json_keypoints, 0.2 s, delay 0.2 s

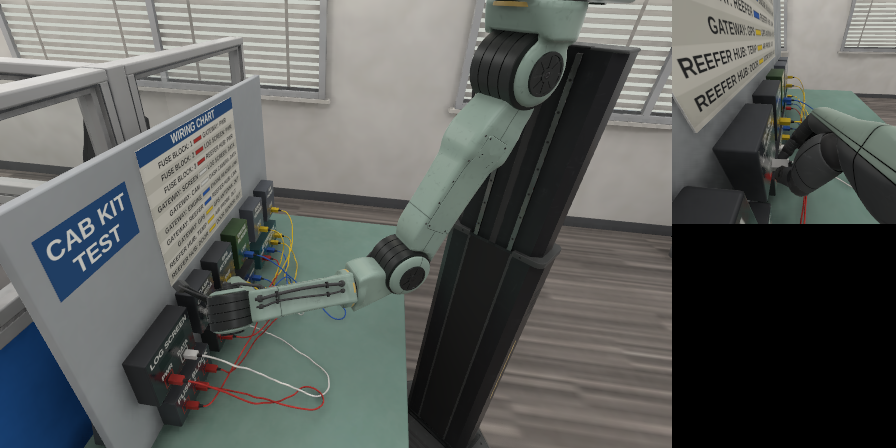R 529 -345 173, 27 -50 -83, -88 -47 0, 0, tips 16 44 147, 22 71 150, 8 53 76, -13 51 67. Base. Camera 742 291 816, -58 -62 -53, -75 66 4
{"arm": {"points": [496.9, -284.7, 272.2, 537.5, -339.8, 173.2, 519.9, -349.3, 173.3], "thumb": [15.9, 43.6, 147.0], "index": [21.6, 70.9, 150.1], "middle": [8.3, 53.3, 76.4], "ring": [-13.5, 51.4, 67.0]}, "base": [0.0, 0.0, 0.000]}

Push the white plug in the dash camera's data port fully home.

{"arm": {"points": [502.8, -291.7, 270.9, 544.1, -346.8, 172.2, 526.5, -356.4, 172.2], "thumb": [24.0, 76.5, 132.1], "index": [28.8, 34.1, 131.1], "middle": [8.3, 53.2, 76.3], "ring": [-13.4, 50.9, 67.6]}, "base": [0.1, 0.0, -0.001]}
